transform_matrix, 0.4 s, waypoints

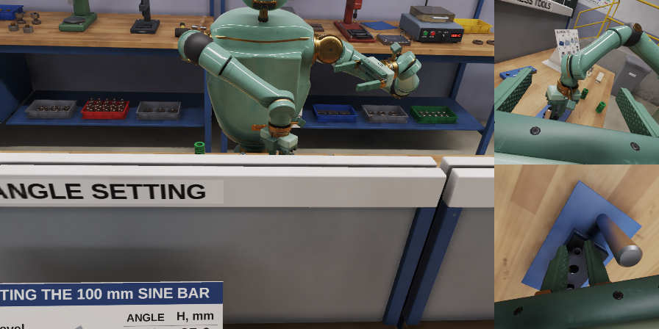R 478 21 76, 0 1 -100, 72 70 0, 22. L 423 225 351, 32 -94 -7, -93 -33 13, 110. Base. Camera 1631 -186 806, -84 8 -53, 7 100 4
right matrix: -0.695 0.719 -0.005 0.478 0.719 0.695 0.006 0.021 0.008 0.001 -1.000 0.076; gripper: 0.022
left matrix: 0.148 -0.935 0.324 0.423 -0.023 -0.330 -0.944 0.225 0.989 0.132 -0.070 0.351; gripper: 0.110
base: 0.000 0.000 0.000

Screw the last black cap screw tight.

right matrix: -0.916 0.402 0.003 0.479 0.402 0.916 -0.002 0.020 -0.003 -0.001 -1.000 0.075
left matrix: 0.148 -0.935 0.323 0.423 -0.023 -0.330 -0.944 0.225 0.989 0.132 -0.070 0.351
